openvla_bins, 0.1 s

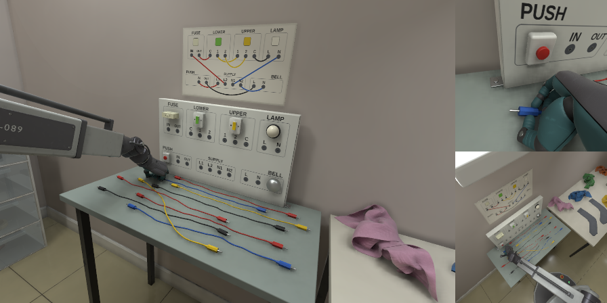R -328 119 953, -34 71 61, 89 2 46, 0, tips 18 34 103, 19 60 102, 6 35 85, -9 31 77, -18 32 69. Base. Camera 1191, 8 -95 -29

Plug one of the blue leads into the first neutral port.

128 128 128 128 128 128 0 128 130 127 128 128 128 128 127 126 129 128 127 128 128 127 128 128 128
